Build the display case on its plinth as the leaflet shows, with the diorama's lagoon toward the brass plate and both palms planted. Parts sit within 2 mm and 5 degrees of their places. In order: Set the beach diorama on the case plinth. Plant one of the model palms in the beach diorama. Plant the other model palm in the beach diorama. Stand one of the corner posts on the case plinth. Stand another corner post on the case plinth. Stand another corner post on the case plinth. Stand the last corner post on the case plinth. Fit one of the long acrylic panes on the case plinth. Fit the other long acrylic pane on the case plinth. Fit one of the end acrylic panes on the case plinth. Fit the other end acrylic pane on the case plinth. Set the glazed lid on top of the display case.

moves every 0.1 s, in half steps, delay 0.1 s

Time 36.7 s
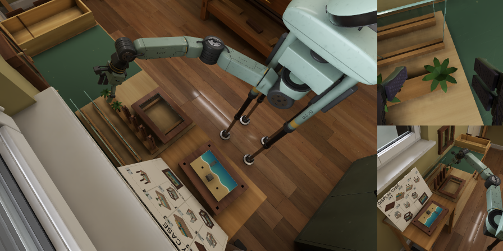C565 R416704383449583477459500591089e533670420

hold
hold
R500500500500500500486
hold
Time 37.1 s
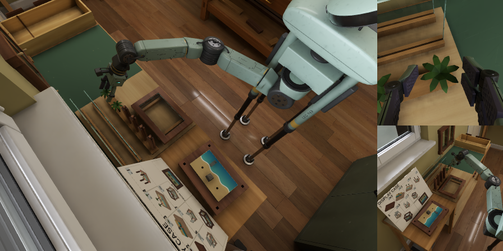C565 R416705383449583477459500591064e533671421

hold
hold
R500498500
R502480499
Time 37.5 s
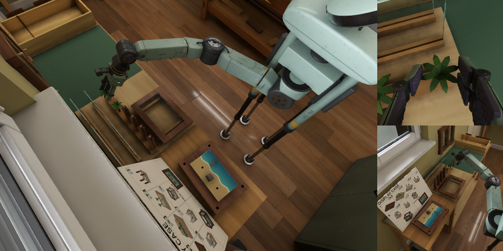C565 R416705383449583477459500591051e533672421

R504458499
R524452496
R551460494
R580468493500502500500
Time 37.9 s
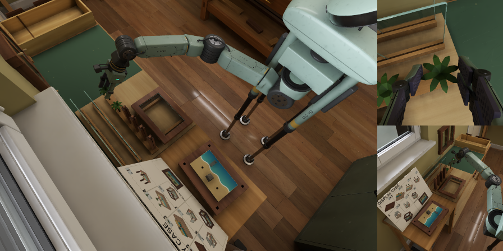C565 R418699382449583477459500591052e534668422

R601474488
R611480481
R611482474499502498500
R609482467e548490545
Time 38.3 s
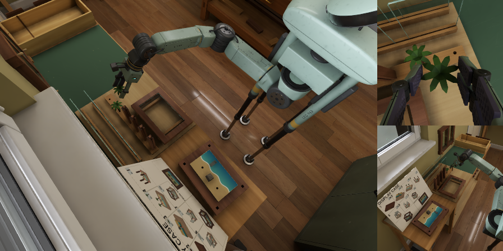C565 R435693380448583478460499592051e546665436

R609484460e544494538
R609486454499500498500e540490531
R601490448
R598492439499502498500
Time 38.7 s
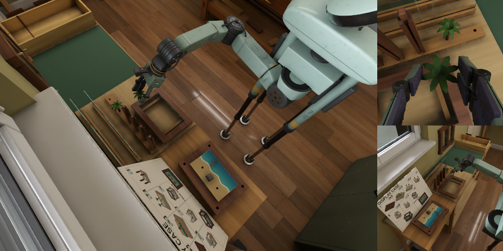C565 R458690373448583479461499592051e556663445

R596494433
R590496429
R588498421
R578500416499500498500
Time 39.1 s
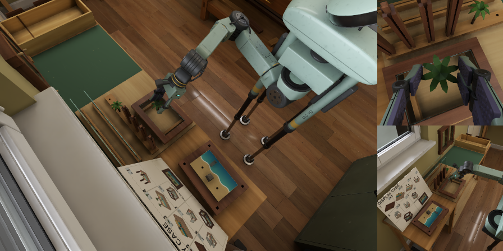C565 R480688358447583479462499593051e558658446

R574502411
R573504407499502498500
R569506408
R567506409
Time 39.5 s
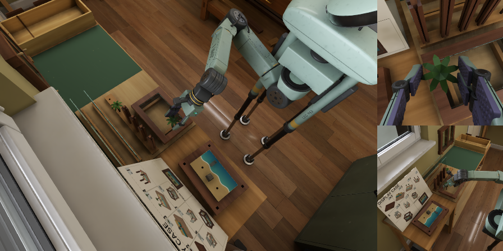C565 R496688340448583480463499593051e552651438

R568506406
R568508406e439490415
R569510408500502500500e436500405
R568512413e441502397
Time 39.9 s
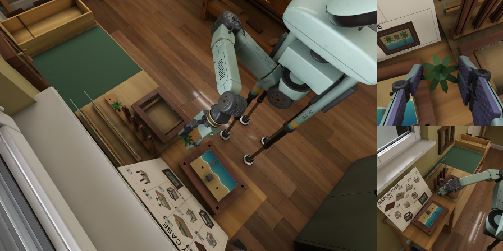C565 R511690320448583480464499593051e541645423

R568514419500502500500e446510393
R557514437499504498500e461508414
R541516459
R523510480
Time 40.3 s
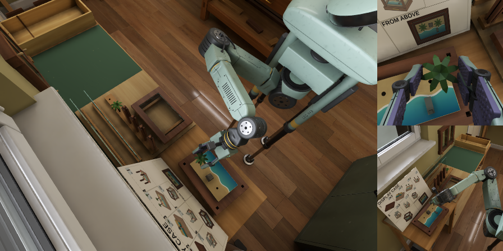C565 R523692305447583481465499594051e530646401

R510504492498500501500
hold
R500500500
hold
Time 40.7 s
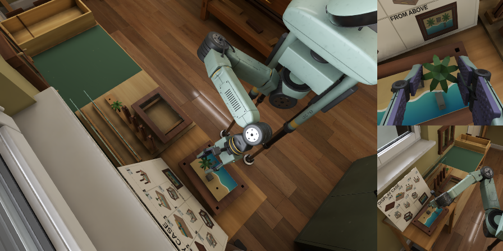C565 R528694301447583481467500594051e529645397

hold
R500502500
R500506500502500499500
R500510500
R500512500
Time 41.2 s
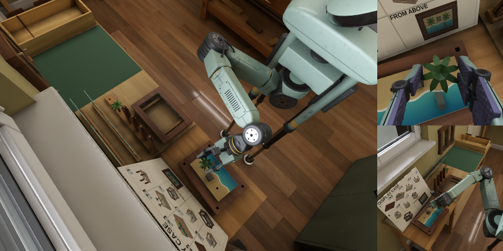C565 R528695301447583482466500594051e529645397

R500512500
R500512500
R500512500
R500512500
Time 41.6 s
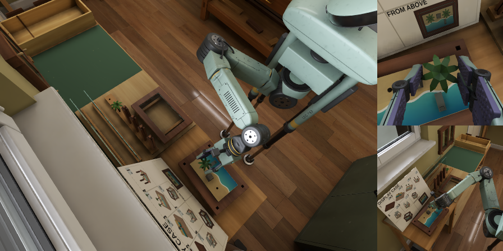C565 R528697301447583482466500594051e529646397

R500510500
R500510500
R500508500
hold
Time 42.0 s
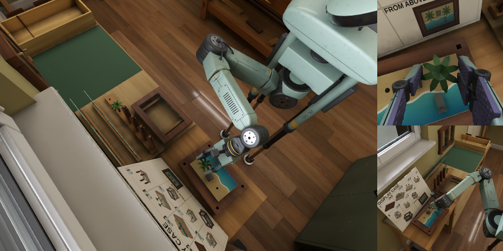C565 R527699301447583482466500594051e528647397

hold
R500502500500500500513
hold
hold
hold
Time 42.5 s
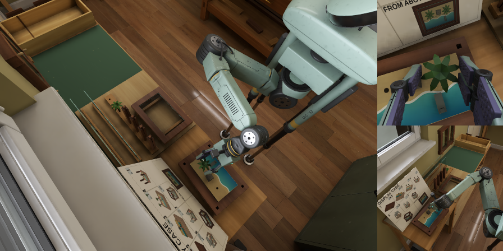C565 R527700301447583482466500594057e528647397

R500498500
R500478500
R500452500
R490442508
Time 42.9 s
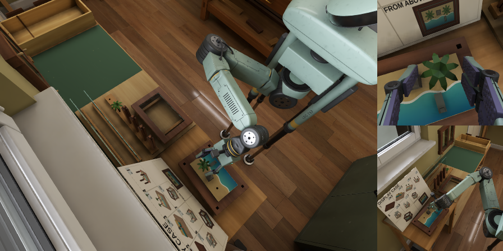C565 R527698301447583482466500594064e529647397

R474452517
R448468534
R426480551500498500500
R414486564
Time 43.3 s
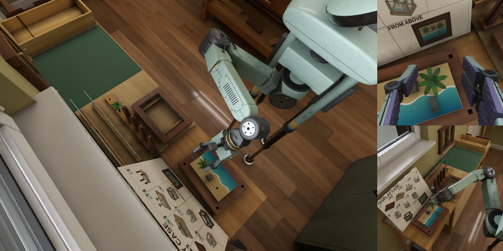C565 R522688304448583482466500594064e531645403

R409490570
R409490570498498501500
R416490572
R419490575501500502500
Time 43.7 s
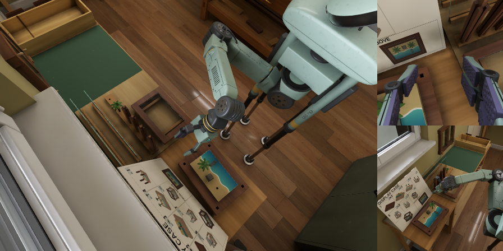C565 R503686319448583480465500594064e536652419

R418490577
R417490580
R421490580
R424490582
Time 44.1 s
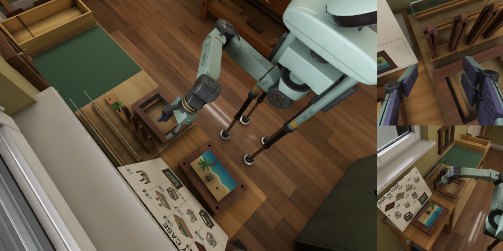C565 R486684335448583480465500594064e542657430

R424488584
R426490583499502503500
R424492584
R422498578
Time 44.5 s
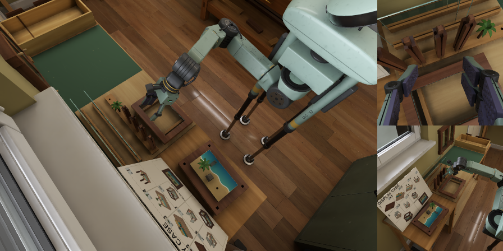C565 R470681353447583480465500594064e547661437

R413502575
R407512562501498502500
R404522546501496502500
R405536518501494502500
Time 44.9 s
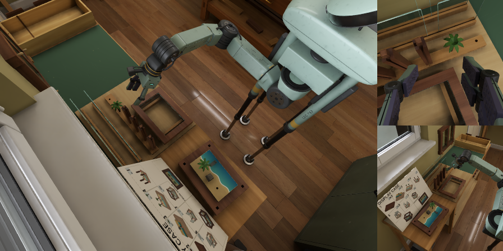C565 R454681367447583480465501594064e547664437

R409548492501494502500
R431544474501494502500
R456532474
R477518482
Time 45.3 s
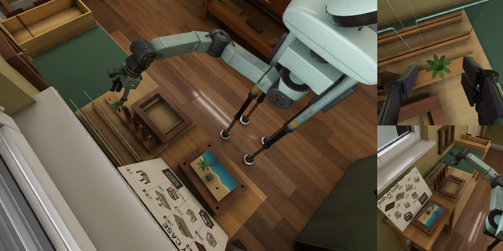C565 R435690370448583477461501592064e538668428

R490508489499500503500
hold
hold
R502528499
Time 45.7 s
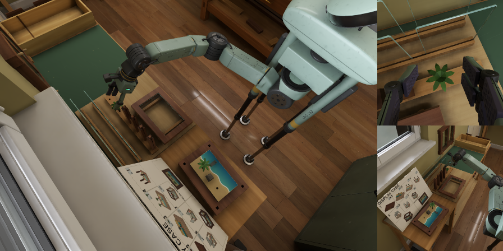C565 R431693367448582477460500592064e537670426

R502556499501498502500
R500564500
R500550500
R500526500
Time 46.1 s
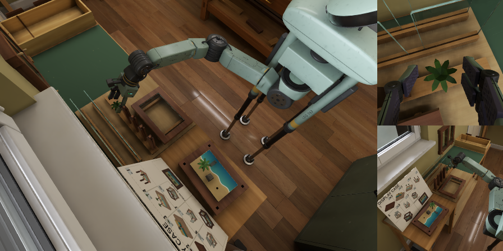C565 R431702367447582476459500591064e537675428

R500510500
hold
hold
R500500500499500498485
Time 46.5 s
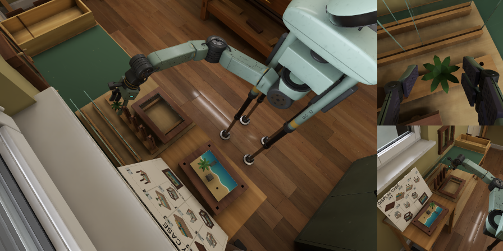C565 R431705367447582476459500591064e538676428

hold
hold
hold
hold
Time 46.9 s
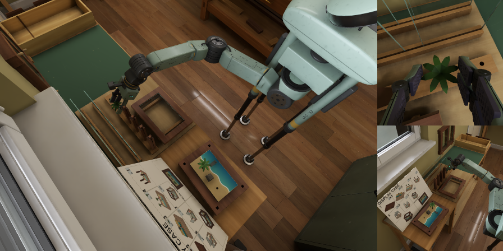C565 R431705367448582476459500591052e537676428

hold
R502496499
R503476501
R506454504501500502500e500486500
R525444519498498507500e516490524
R548450533495496510500
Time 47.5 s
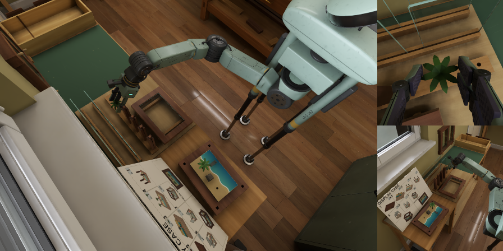C565 R431700367447582476459500591051e538675428

R574452535494496513500
R592460518492494515500
R599466489494496513500
R599472461495498510500
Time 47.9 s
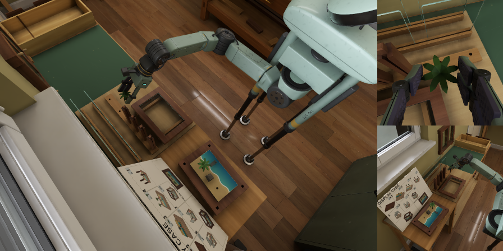C565 R445690373441575472456499590051e549676441

R593478438496500506500
R590484427497500503500
R585486418497500503500
R579490413
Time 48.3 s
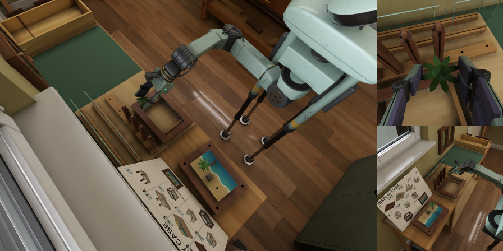C565 R465685362436571470456499590051e556675447

R576492410498502501500
R573494409
R573494407500502500500
R568494406500502500500
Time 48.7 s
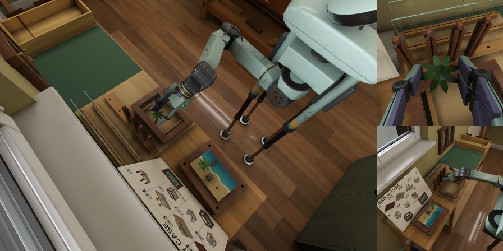C565 R481683343435569470458500591051e551670442

R570496404500502500500
R570498404499504498500
R568498406
R570500406501502497500
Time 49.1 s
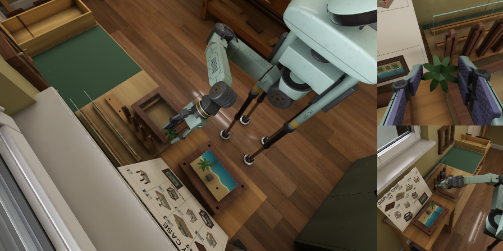C565 R496682324434569471460500592051e540661429

R570502412501504497500
R574502411501504496500e465450392
R575506413501502496500
R576510416503502495500
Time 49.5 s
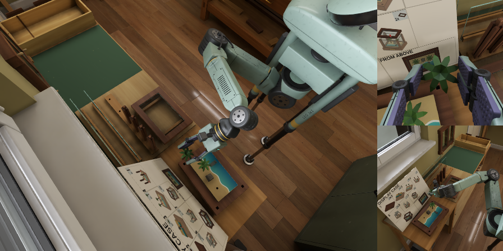C565 R511683304434571474462500593051e530651408

R579514420502502493500
R584522422503504491500
R585532437505504488500
R582538454506504485500
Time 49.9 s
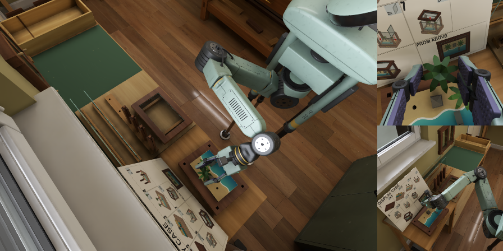C565 R528686287437574477465500594051e527645383

R565538473505502484500
R544530486505502488500
R522516495502500493500
hold
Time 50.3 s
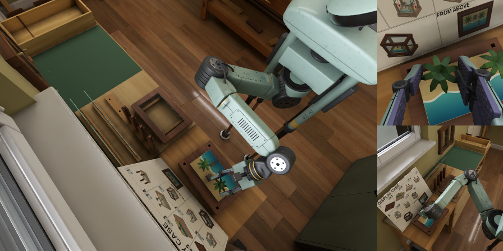C565 R541693280444581481467499594051e526645368

R502500499
hold
hold
R500502500
R498508501
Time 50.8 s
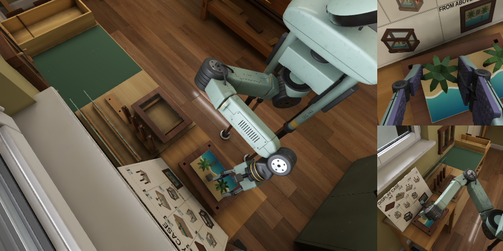C565 R542694280445581481467500594051e526645367

R499512503
R501512502
R500510500
R499512498
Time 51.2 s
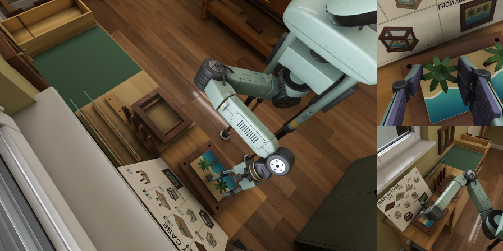C565 R542696280445581481467500594051e526646367

R500512500
R500512500
R500512500
R500512500
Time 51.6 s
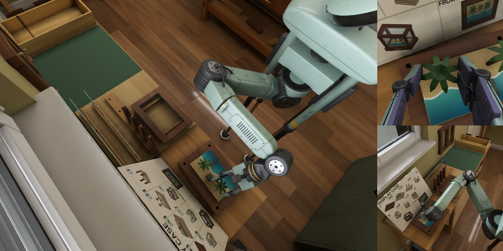C565 R542698280445581481467500594051e526647367

R501508502
hold
hold
hold
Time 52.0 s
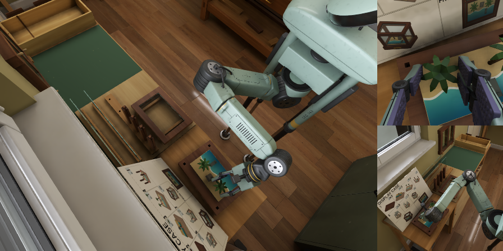C565 R542700280445581481467500594051e525648367

hold
hold
hold
hold
